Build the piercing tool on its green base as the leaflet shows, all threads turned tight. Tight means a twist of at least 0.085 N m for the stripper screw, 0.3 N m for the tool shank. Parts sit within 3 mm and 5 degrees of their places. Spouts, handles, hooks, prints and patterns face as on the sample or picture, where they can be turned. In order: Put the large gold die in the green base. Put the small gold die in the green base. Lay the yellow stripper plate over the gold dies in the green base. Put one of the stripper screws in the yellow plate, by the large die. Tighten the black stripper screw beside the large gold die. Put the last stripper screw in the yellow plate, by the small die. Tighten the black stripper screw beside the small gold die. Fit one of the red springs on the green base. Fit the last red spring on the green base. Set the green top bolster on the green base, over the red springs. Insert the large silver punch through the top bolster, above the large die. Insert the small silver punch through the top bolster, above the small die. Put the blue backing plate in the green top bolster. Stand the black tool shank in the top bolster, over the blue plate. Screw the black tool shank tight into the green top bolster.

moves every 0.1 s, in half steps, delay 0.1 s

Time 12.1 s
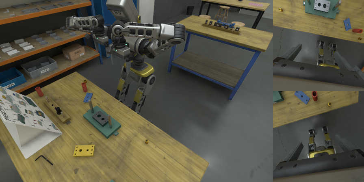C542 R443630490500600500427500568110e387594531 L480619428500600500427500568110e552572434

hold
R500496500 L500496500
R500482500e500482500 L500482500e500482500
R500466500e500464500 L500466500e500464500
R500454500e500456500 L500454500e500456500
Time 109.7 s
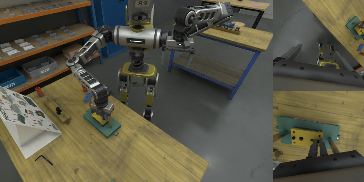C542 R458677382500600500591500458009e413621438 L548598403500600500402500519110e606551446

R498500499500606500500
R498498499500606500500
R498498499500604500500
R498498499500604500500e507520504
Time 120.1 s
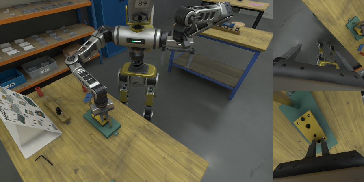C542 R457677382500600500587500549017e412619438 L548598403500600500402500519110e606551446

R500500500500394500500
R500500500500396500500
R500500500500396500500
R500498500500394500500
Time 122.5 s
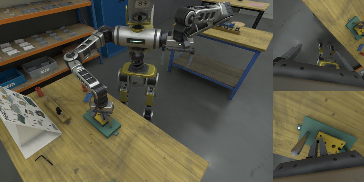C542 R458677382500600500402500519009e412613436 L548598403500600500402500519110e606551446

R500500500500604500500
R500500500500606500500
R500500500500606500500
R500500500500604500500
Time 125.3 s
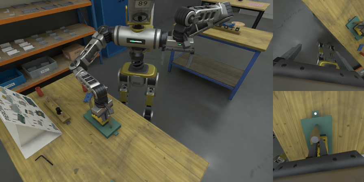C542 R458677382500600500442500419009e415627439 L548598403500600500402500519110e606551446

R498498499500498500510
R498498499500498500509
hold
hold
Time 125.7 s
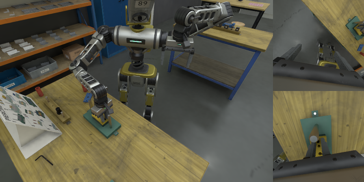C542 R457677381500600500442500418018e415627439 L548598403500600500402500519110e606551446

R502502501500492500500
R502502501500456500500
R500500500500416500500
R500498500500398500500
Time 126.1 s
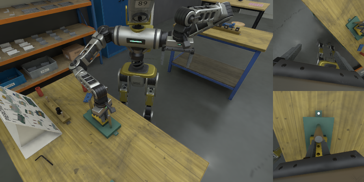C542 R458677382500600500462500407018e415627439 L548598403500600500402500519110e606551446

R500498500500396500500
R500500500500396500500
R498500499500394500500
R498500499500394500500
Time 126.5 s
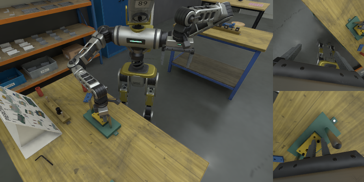C542 R458677382500600500530500405018e414624439 L548598403500600500402500519110e606551446

R500500500500394500500
R500500500499396502500
R500500500500396500500
R502500501500394500500
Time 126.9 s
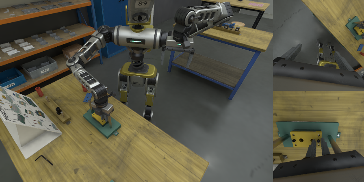C542 R457677381500600500589500454018e413621438 L548598403500600500402500519110e606551446

R500500500498394499500
R500500500500394500500
R500500500500396500500
R500500500500396500500
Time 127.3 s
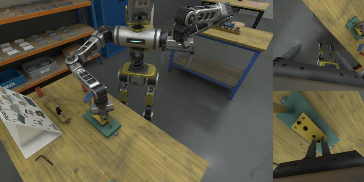C542 R458677381500600500591500541018e412619438 L548598403500600500402500519110e606551446

R500500500500394500500
R500500500500394500500
R500500500500394500500
R500498500500394500500
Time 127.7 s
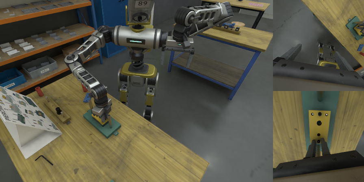C542 R458677382500600500535500594018e412617437 L548598403500600500402500519110e606551446

R500500500500396500500
R500500500500396500500
R500500500500394500500
R500500500500394500500
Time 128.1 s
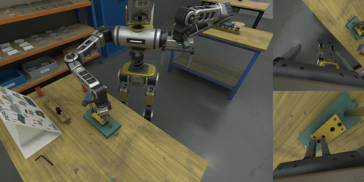C542 R458677382500600500467500594018e412615437 L548598403500600500402500519110e606551446

R500500500500396500500
R500500500500396500500
R500500500500394500500
R500500500499394502500
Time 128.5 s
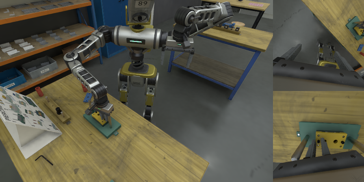C542 R458677382500600500409500543018e412613437 L548598403500600500402500519110e606551446

R500498500499402502500
R500500500500438500500
hold
hold
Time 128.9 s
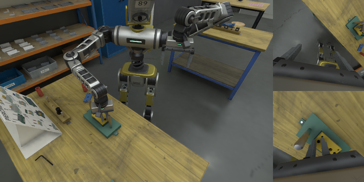C542 R458677382500600500403500477018e412612436 L548598403500600500402500519110e606551446

R500500500500500500483
hold
hold
hold
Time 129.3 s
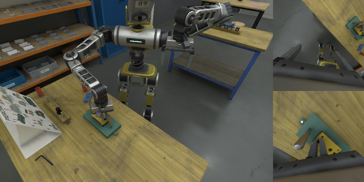C542 R458677382500600500403500476008e412612436 L548598403500600500402500519110e606551446

R498500499500508500500
R498500499500544500500
R498500499500584500500
R500500500500602500500
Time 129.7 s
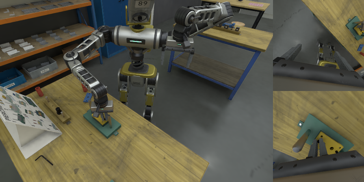C542 R458677382500600500400500499008e412612436 L548598403500600500402500519110e606551446

R500500500500604500500
R500500500500604500500
R500500500500606500500
R500500500500606500500
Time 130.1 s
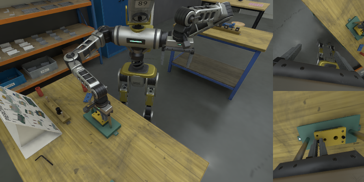C542 R458677382500600500429500570008e412614437 L548598403500600500402500519110e606551446

R500500500500604500500
R500500500500604500500
R501500498498606499500
R501500498498606499500
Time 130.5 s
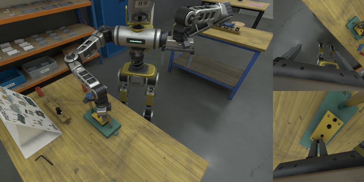C542 R458677382500600500490500600008e412615437 L548598403500600500402500519110e606551446

R501500498498604499500
R501500498500604500500
R501500498500606500500
R499500497498606499500
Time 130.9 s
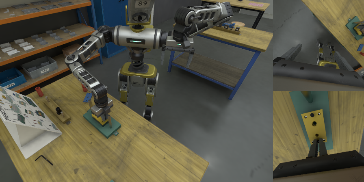C542 R458677382500600500571500570008e412617437 L548598403500600500402500519110e606551446

R499500497498606499500
R499500497498606499500
R499500497500604500500
R499500497500604500500
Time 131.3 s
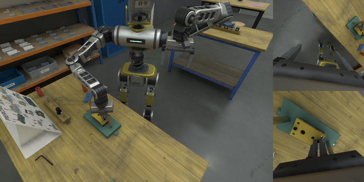C542 R458677382500600500600500498008e412619438 L548598403500600500402500519110e606551446

R499500497500606500500
R499500497500606500500
R499500497500606500500
R499500497500604500500e504516505
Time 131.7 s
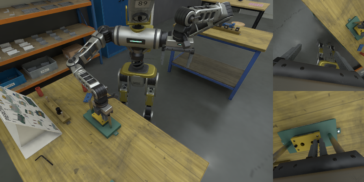C542 R458677382500600500576500435008e413622438 L548598403500600500402500519110e606551446

R498500499499604502500
R498500499499606502500
R498500499500608500500
R498500499500608500500
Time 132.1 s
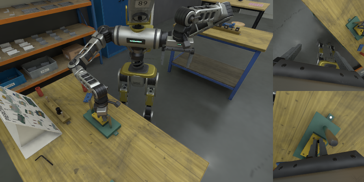C542 R458677382500600500498500400008e414625439 L548598403500600500402500519110e606551446

R498500499500600500500
R498500499500564500500
R501500498
hold
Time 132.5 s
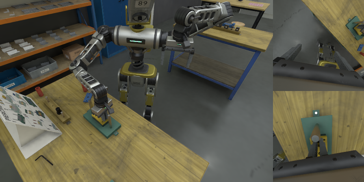C542 R457677382500600500444500417009e415627439 L548598403500600500402500519110e606551446

hold
R501500498498500499511
hold
hold
hold
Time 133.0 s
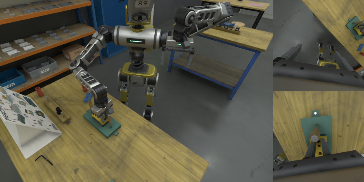C542 R457677382500600500443500418020e415627440 L548598403500600500402500519110e606551446

hold
hold
R500488500
R500472500
R500446500
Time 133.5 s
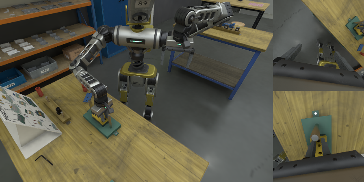C542 R458675382500600500443500418020e415627439 L548598403500600500402500519110e606551446

R497422501
R486410508
R469416516500500500533
R441444528500498500500
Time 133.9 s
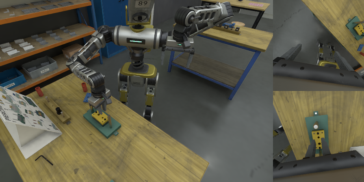C542 R456658383500600499443500418025e413621438 L548598403500600500402500519110e606551446

R421476539e432478543
R409498546503496499500
R406504548
R406506548500496500500
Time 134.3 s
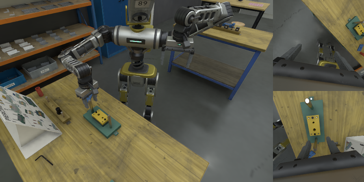C542 R438653391500600500445500416053e400616447 L548598403500600500402500519110e606551446

R407506547
R407506547500498500500
R407506547502496501500
R407506547502496501500
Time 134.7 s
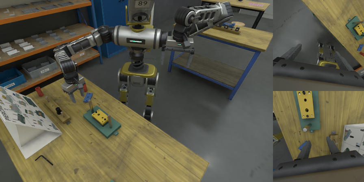C542 R417655402500600499447500415053e387615463 L548598403500600500402500519110e606551446

R407506547
R406508548500498500500
R406506548500496500500
R407506547500496500500
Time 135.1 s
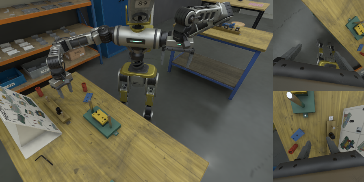C542 R399656411500600500449500414053e379612479 L548598403500600500402500519110e606551446

R407506547
R407506547500498500500
R407506547500496500500
R407506547502496501500
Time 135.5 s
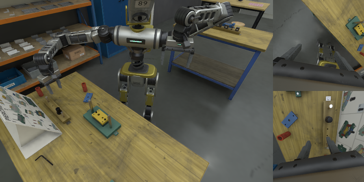C542 R379657421501600500451500413053e376607493 L548598403500600500402500519110e606551446

R406506548502496501500
R406506548
R406506548499498502500
R407506547499496502500
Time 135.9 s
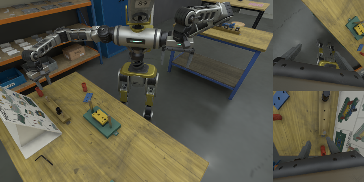C542 R355659433501600500453500412053e375603502 L548598403500600500402500519110e606551446

R409506546
R413512544500496500500
R420522540
R446534528
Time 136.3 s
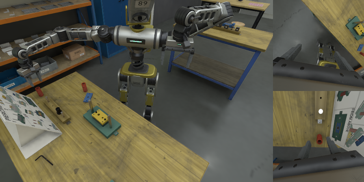C542 R336661443501600500456500410053e375602504 L548598403500600500402500519110e606551446

R473544514
R491540504
R497526501
R501512498
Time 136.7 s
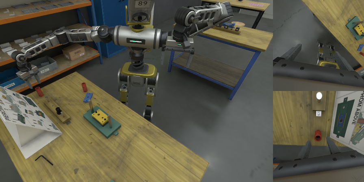C542 R330669446501600500456500410053e375605501 L548598403500600500402500519110e606551446

R501504498
hold
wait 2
R502508501
R503520502
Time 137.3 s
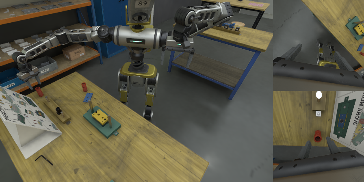C542 R330670446500600500456500410053e375605501 L548598403500600500402500519110e606551446

R502534504
R502544501
R500542500
R500530500
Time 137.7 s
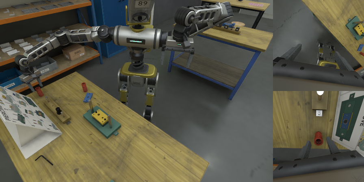C542 R331677447500600500456500410053e376607501 L548598403500600500402500519110e606551446

R500520500
R500514500
R500508500
hold
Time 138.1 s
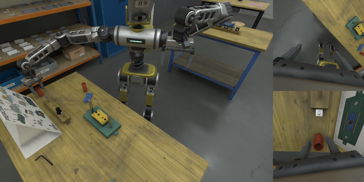C542 R331682446500600500456500410053e376609499 L548598403500600500402500519110e606551446

hold
hold
R500500500502500501460
R500500500502500501460
R500500500500498500460
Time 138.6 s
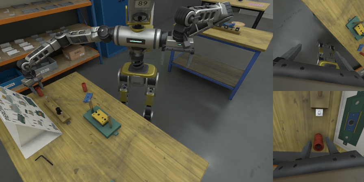C542 R331682446500600500456500410032e376609499 L548598403500600500402500519110e606551446

R500500500500500500490
R500500500500500500490
R500500500500500500490
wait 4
R500486500
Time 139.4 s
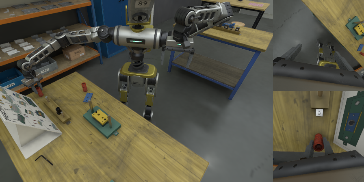C542 R331682446500600500456500410030e376609499 L548598403500600500402500519110e606551446

R500470500
R500442500
R507418497
R525410489500498500500
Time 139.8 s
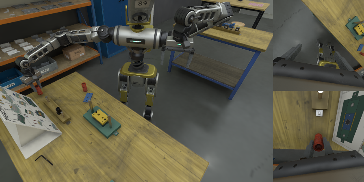C542 R331676446500600500456500410030e376607501 L548598403500600500402500519110e606551446

R550420479500496500500
R574442470500494500500
R591462461500494500500
R597474458501494498500
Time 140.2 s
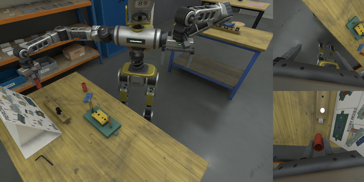C542 R341659442499600500459500409030e375601505 L548598403500600500402500519110e606551446

R597478458499492497500
R597478458498492499500
R597478458500494500500
R598478456501494498500
